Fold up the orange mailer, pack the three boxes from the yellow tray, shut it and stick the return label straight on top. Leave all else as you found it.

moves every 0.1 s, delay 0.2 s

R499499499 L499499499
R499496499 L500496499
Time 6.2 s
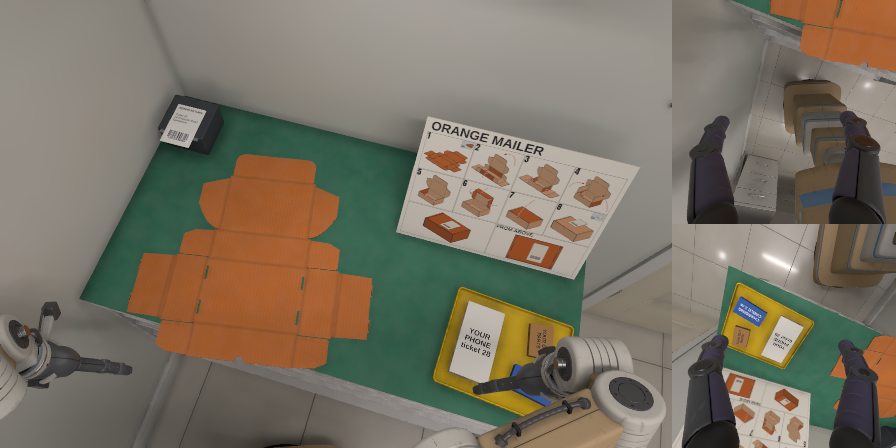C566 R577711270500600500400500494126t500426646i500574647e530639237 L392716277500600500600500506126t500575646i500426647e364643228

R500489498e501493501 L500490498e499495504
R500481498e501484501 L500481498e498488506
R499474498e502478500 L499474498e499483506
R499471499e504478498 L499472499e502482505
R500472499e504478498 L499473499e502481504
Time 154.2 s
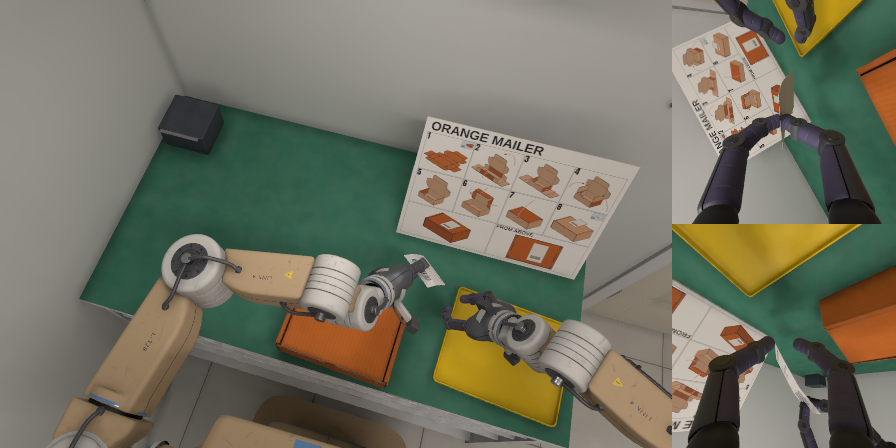C566 R561738311474584548415503448021t500481646i500518647e615669238 L539724323555569546441572464000t500503644i500493645e449676307

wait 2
R498499499
hold
Li500542467 B499499503
B496495511
B491488524
B487481537
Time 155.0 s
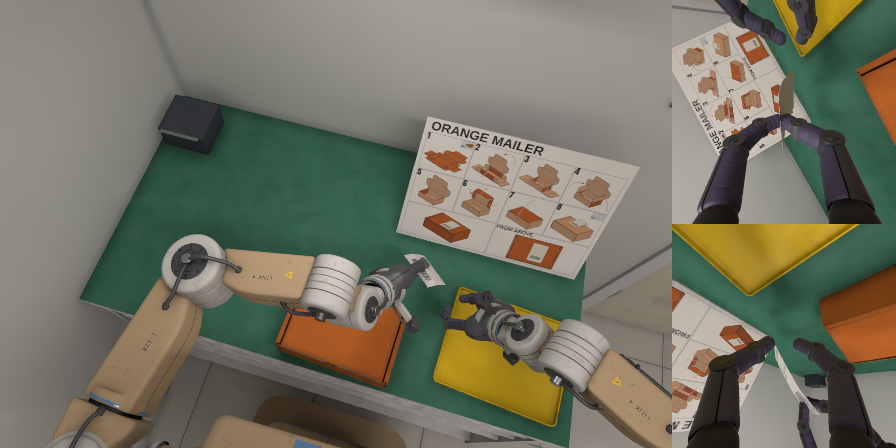C566 R560738311474584548415503448021t500481646i500518647e614669238 L539724324555569546441572464000t500503644i500493645e449676307

B483476549
B479471560
B476467567
B474463573
B473460578
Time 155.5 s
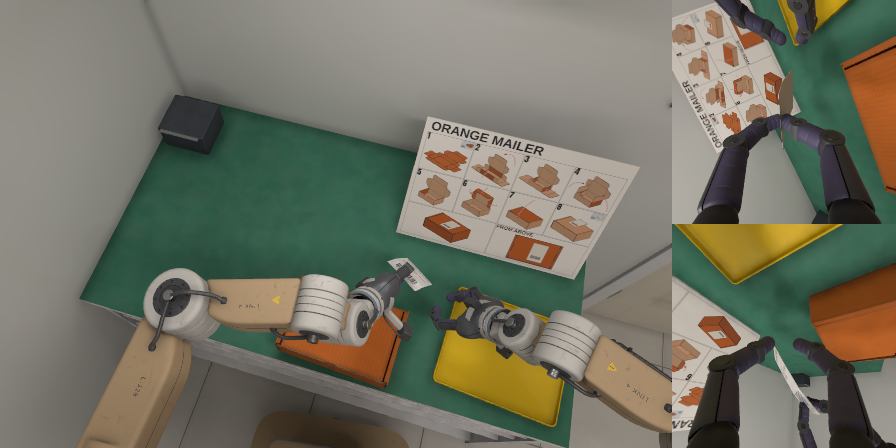C566 R553738312467584544423503436021t500481646i500518647e618669247 L530724321548569554447572456000t500503644i500493645e444676291

B472459582
B472460580
B473462576
B475464572
B478468564
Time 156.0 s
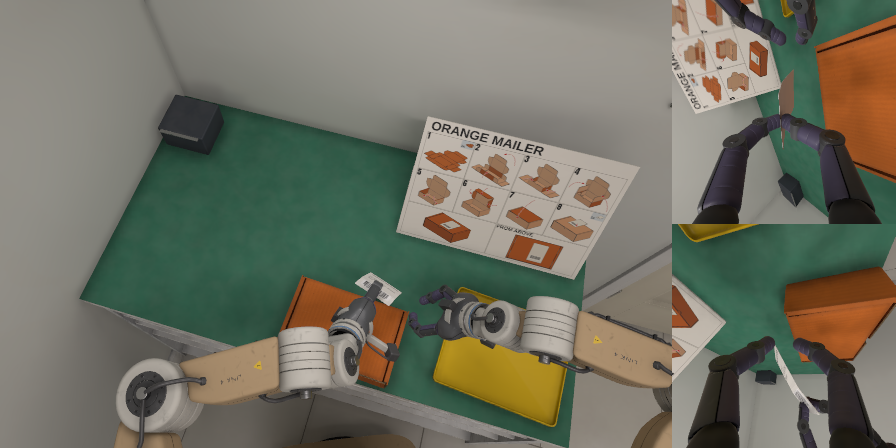C566 R541738309456584533444503417021t500481646i500518647e620669265 L516724311532569565461572443000t500503644i500493645e441676260

B481473554
B484479543
B488485531
B493491517
hold
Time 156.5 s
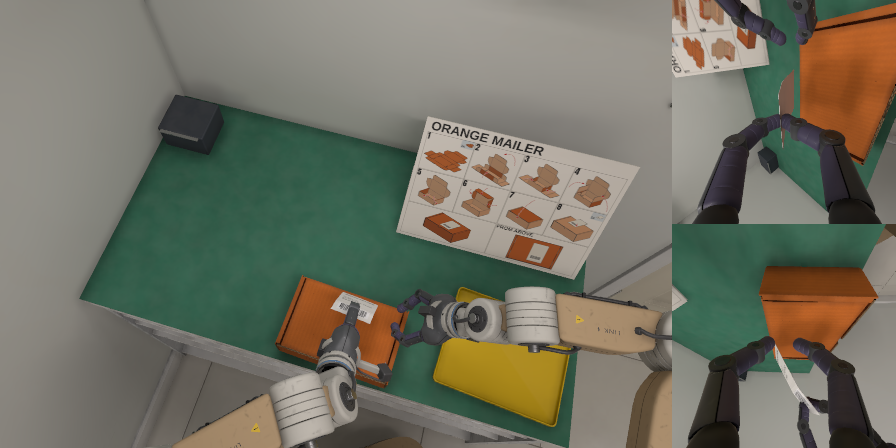C566 R531738304450584522464503407021t500481646i500518647e617669280 L506724301516569570475572435000t500503644i500493645e445676233

hold
hold
hold
hold
L500503498
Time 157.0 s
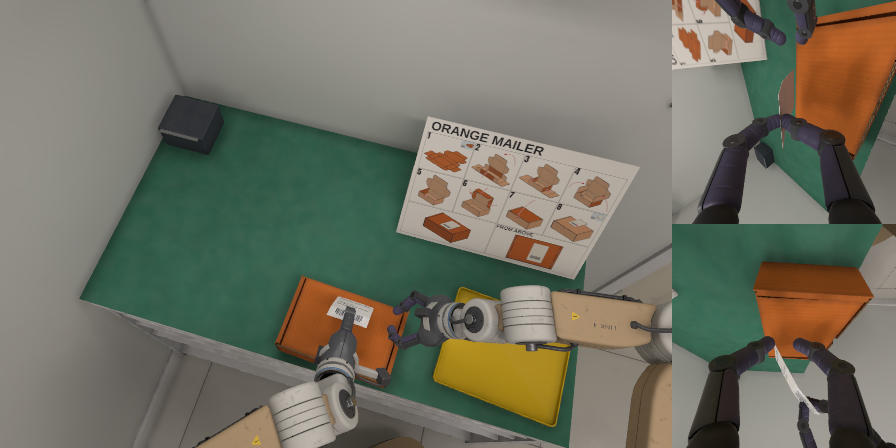C566 R530738304450584521466503406021t500481646i500518647e618669281 L505724300514569571476572435000t500503644i500493645e446676231

L499509499
L499515500500499500500
L499518500t500475484i500542466
L499516497
L498514495
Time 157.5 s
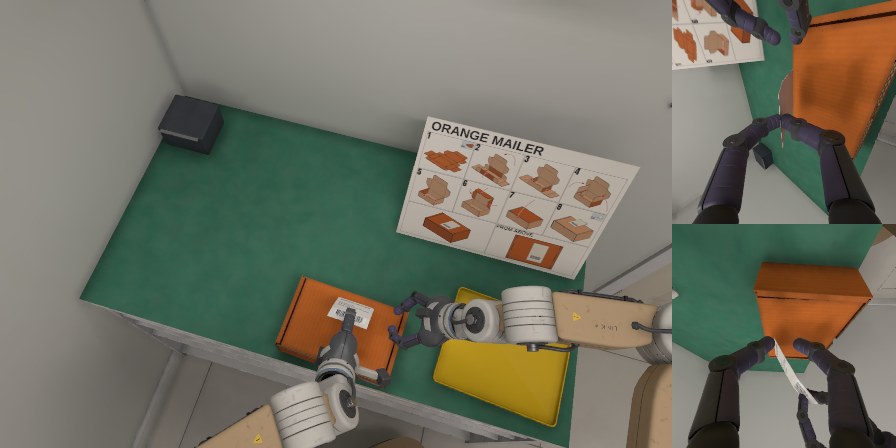C566 R530738304450584521466503406021t500481646i500518647e618669280 L506727301514569571476572434000t500503644i500493645e446678232

L498510493
L497509490
L496509489
L496510490
L497510491
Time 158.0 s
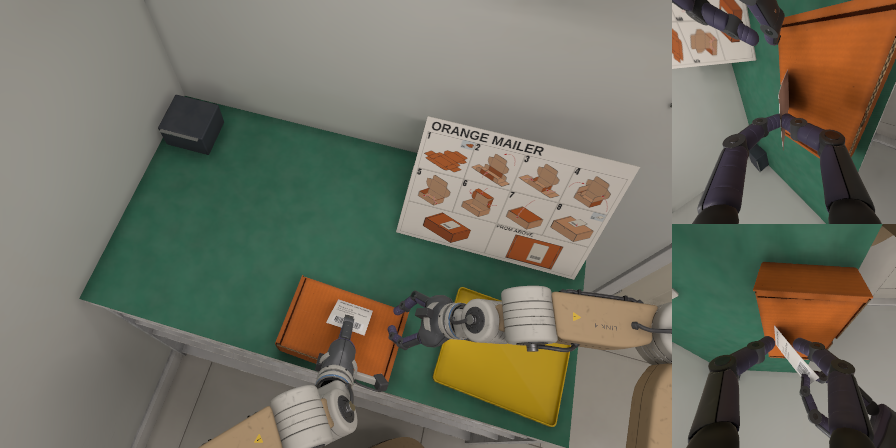C566 R530738304450584521466503406021t500481646i500518647e618669281 L505735298514569571476572435000t500503644i500493645e443685231

L497510492
R498499499 L498510492
R495500500 L498510493
R489502502 L498508495
R483504504 L499507496
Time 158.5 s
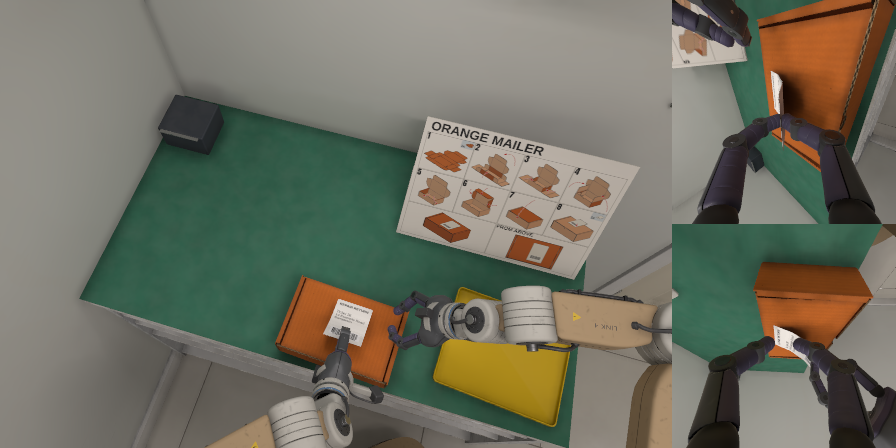C566 R530738304450584521466503406021t500481646i500518647e618669281 L504741295514569571477572434000t500503644i500493645e442688230

R478505505 L499506497
R477506505 L499506497e499502499
R477506505 L499505497e499502499
R477506506 L500504497e499503499
R477506506500499500500 L499505497e497503499
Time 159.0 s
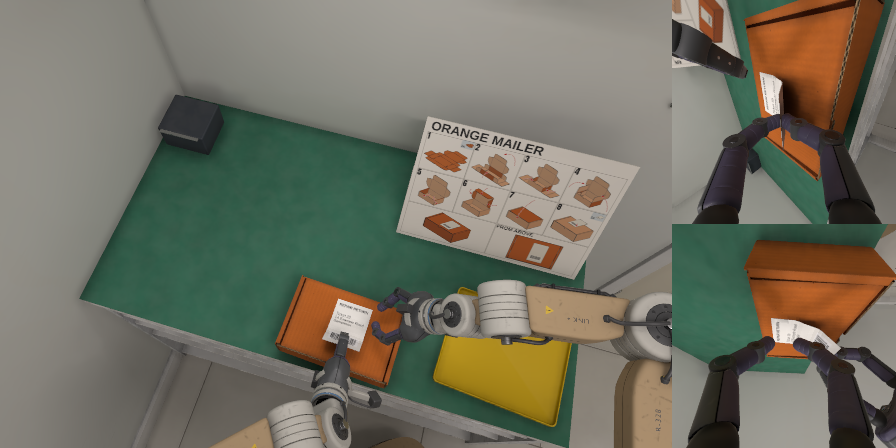C566 R520741307450584521466503406021t500481646i500518647e607671284 L503746294514569571477572434000t500503644i500493645e441691229

R479507504 L499505498
R485511502499500501500 L500503498
R491515500498500501500 L500501498
R496515499
R499513498499500501500
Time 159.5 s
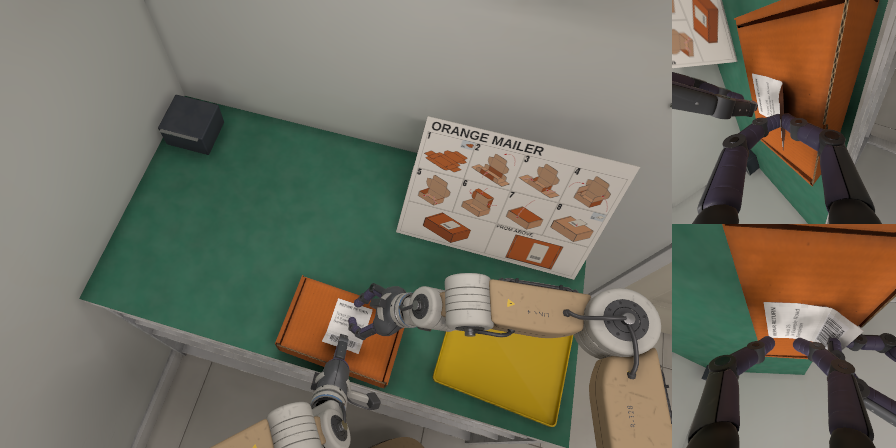C566 R510746310449584519467501406021t500481646i500518647e597675285 L503749293514569571477572434000t500503644i500493645e440692229

R500510498501500501500
R500507498503500500500
R500508497505500498500
R500508497506500496500
R501508498505500496500
